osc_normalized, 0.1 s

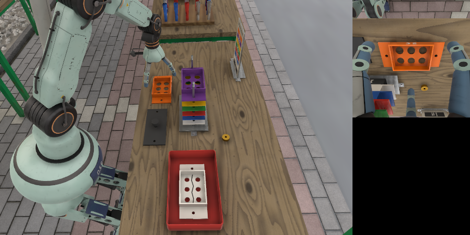R 263 383 93, 0 0 -100, 50 87 0, 142, tips 0 -83 147, 71 41 147, -71 41 146. Base. Camera 406 -568 823, -5 68 -73, 100 1 -5

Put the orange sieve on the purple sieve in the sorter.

[-0.005, -0.001, -0.065, 0.000, 0.000, 0.000, -1.00, 0.000, 0.000, 0.000, 0.000, 0.000, 0.000, 0.000, 0.000, 0.000, 0.000, 0.000, 0.000]
